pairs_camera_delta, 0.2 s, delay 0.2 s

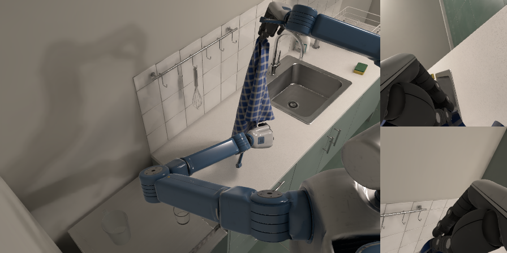R 292 -374 1307, -21 33 92, 9 -93 36, 0, tips 21 53 178, 30 71 178, 6 69 177, -18 70 173, -39 73 155. L 346 51 1683, 3 -19 98, -100 0 3, 0, tips 16 -58 176, 28 -70 178, 5 -73 179, -18 -70 173, -39 -73 155. Camera 1425, -6 -70 -72

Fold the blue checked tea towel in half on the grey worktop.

R: position x=+0 y=-17 z=+41 rotation rx=+5.6 ry=-1.7 rz=-7.3 thumb thumb_x=+2 thumb_y=+21 thumb_z=-7 index index_x=-1 index_y=-8 index_z=-3 middle middle_x=+1 middle_y=-3 middle_z=-2 ring ring_x=+0 ring_y=+0 ring_z=+0 little little_x=+0 little_y=+1 little_z=+0 | L: position x=-74 y=-14 z=-59 rotation rx=-2.7 ry=-6.4 rz=+5.2 thumb thumb_x=+9 thumb_y=-38 thumb_z=-17 index index_x=-1 index_y=+21 index_z=-9 middle middle_x=+2 middle_y=+13 middle_z=-6 ring ring_x=+0 ring_y=-1 ring_z=+0 little little_x=+0 little_y=+0 little_z=+0
